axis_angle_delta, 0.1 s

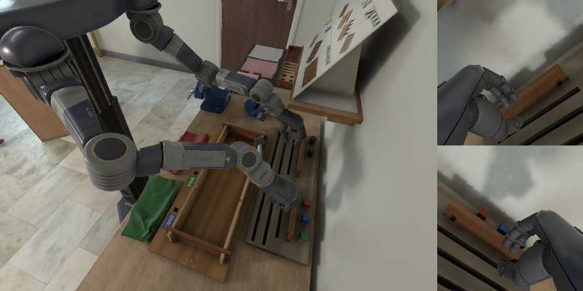R 717 -142 107, 12 1 -99, 99 7 12, 20, tips 15 29 124, 23 64 125, 6 64 125, -10 40 66, -21 39 60. L 712 144 106, 23 -1 -97, -97 6 -23, 19, tips 15 -30 125, 23 -64 125, 6 -64 125, -10 -40 66, -22 -39 59. Base. Camera 642 -518 720, -23 64 -74, 94 35 1

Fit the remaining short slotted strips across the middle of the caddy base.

right position: 3.3 1.9 -0.8; rotation: -0.01 -0.33 -0.94 3.2; thumb: 0.0 0.0 0.0; middle: 0.0 0.0 0.0; ring: 0.0 0.0 0.0; little: 0.0 0.0 0.0
left position: 3.4 -0.2 -0.9; rotation: -0.01 -0.33 0.94 3.2; thumb: 0.0 0.0 0.0; index: -0.1 0.0 0.0; middle: 0.0 0.0 0.0; ring: 0.0 0.0 -0.1; little: 0.0 0.0 0.0
base: 0.0 0.0 0.0
